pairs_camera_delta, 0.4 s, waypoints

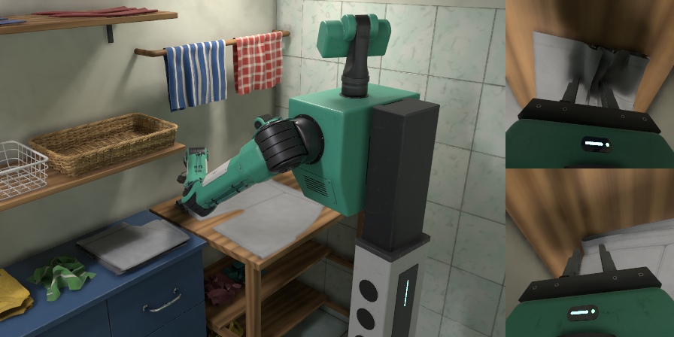R 50 -6 2218, 0 92 38, 65 29 -70, 36. L -213 145 1963, 1 92 39, -66 -29 70, 40. Base. Camera 894, 0 -92 -38

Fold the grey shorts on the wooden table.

R: position x=+0 y=+0 z=+0 | L: position x=+5 y=+5 z=-5 rotation rx=-0.1 ry=+0.0 rz=-0.1 grip=-12 | base forward=+0 left=+0 turn_left=+0.0
